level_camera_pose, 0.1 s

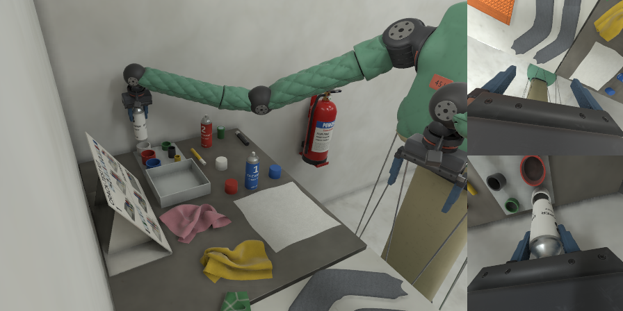R -383 644 1271, -12 96 24, -88 1 -47, 51. L 426 454 570, 0 100 0, -65 0 76, 110. Base. Camera 838, 2 55 84, 100 -3 0
R404661568488596524412501453051 L606613393500600500435500576110 B500500500

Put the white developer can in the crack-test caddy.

R405663568488597523412500453040 L607613392
